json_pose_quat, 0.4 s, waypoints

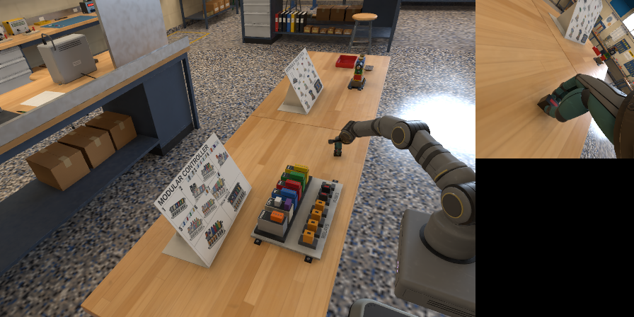R 459 -505 23, 1 0 -100, 37 -93 1, 11, tips 13 29 103, 17 53 104, 3 53 105. Base. Camera 314 733 889, 40 -70 -60, -89 -44 -7
{"arm": {"position": [0.459, -0.505, 0.023], "rotation": [0.002, 0.982, 0.188, 0.003], "gripper": 0.011, "thumb": [0.013, 0.029, 0.103], "index": [0.017, 0.053, 0.104], "middle": [0.003, 0.053, 0.105]}, "base": [0.000, 0.000, 0.000]}

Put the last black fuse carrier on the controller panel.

{"arm": {"position": [0.459, -0.498, 0.048], "rotation": [0.002, 0.984, 0.175, 0.003], "gripper": 0.000, "thumb": [0.015, 0.051, 0.094], "index": [0.017, 0.038, 0.099], "middle": [0.004, 0.046, 0.102]}}
